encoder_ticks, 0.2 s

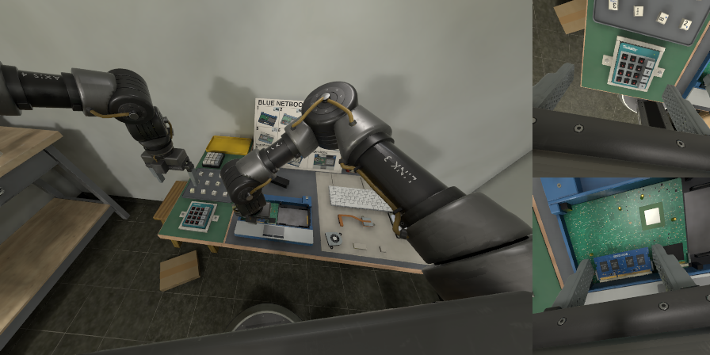R joints 96 -9 -121 103 -68 -16 35, 466 -7 26, 30 -7 -95, -23 -97 0, 73. L joints 116 26 -125 99 -64 19 -33, 545 238 166, 0 0 -100, -24 -97 0, 110. Torso joints 763. Base. Camera 128 -9 608, 67 -7 -74, -11 -99 0
3145,1946,676,3222,1275,1868,2448,73,3363,2347,629,3179,1318,2265,1669,110,763,0,0,2048

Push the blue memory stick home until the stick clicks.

3145,1949,675,3216,1276,1870,2446,73,3363,2347,629,3179,1318,2265,1670,110,763,0,0,2048
